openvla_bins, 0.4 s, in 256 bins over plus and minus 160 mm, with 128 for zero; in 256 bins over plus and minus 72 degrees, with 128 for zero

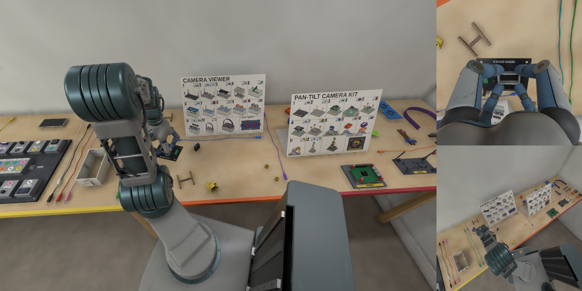R -231 12 812, 0 64 76, -50 -66 56, 40, tips 0 -29 157, 29 0 157, 0 30 157, -30 0 157. Base. Head -74 50. Camera 751, 0 -64 -77

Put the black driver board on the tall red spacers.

128 128 128 128 128 128 39 128 128 128 128 128 128 128 128 128 128 128 128 35 121 144 128 128
